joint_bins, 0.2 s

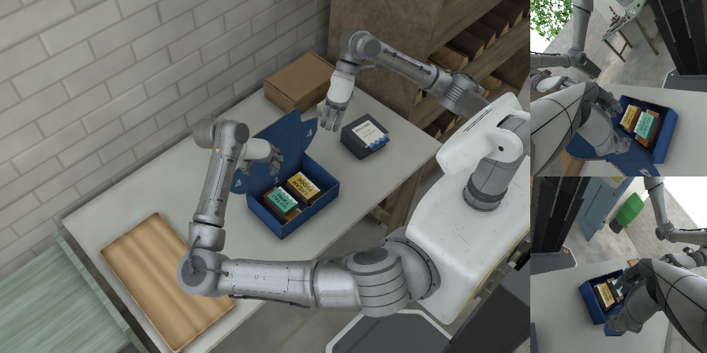R joints 43 44 -21 108 99 -98 -62, 573 -186 1051, 12 9 -99, -48 88 2, 53, tips 13 16 134, 25 85 135, 6 85 135, -11 87 131. L joints 53 42 -36 104 101 -89 -63, 586 107 1045, 12 -10 -99, 56 83 -2, 50, tips 13 -19 134, 25 -85 136, 7 -85 135, -12 -87 131. Torso joints 802. Base. Camera -86 624 2173, 46 -37 -81, -67 -74 -4

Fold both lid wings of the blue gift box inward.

144 125 112 109 135 127 98 131 128 128 128 128 128 128 128 128 128 128 128 128 134 127 129 110 136 113 94 131 128 128 128 128 128 128 128 127 128 128 128 128 128 128 128 128
